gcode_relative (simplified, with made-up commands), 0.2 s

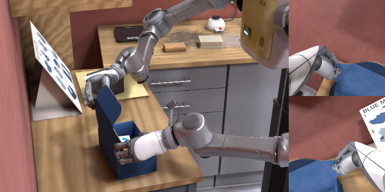R 696 -35 148, 29 82 -50, 94 -33 0, 0, tips 17 42 134, 21 56 135, 6 58 135, -11 60 131. L 669 247 148, 44 -74 -50, -86 -51 0, 0, tips 18 -44 132, 23 -57 133, 6 -58 136, -11 -64 130. Base. Camera 896 1332 911, -23 -85 -47, -96 27 -1

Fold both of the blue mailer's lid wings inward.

T1 G91 G1 X-7.5 Y0.6 Z-0.1 A-0.1 B0.0 C-2.4 S0.0
T1 M100 (thumb) -1.0 0.2 0.0
T2 G91 G1 X-7.1 Y-2.8 Z0.1 A0.0 B0.0 C2.6 S0.0
T2 M100 (thumb) -0.1 -1.3 -0.6
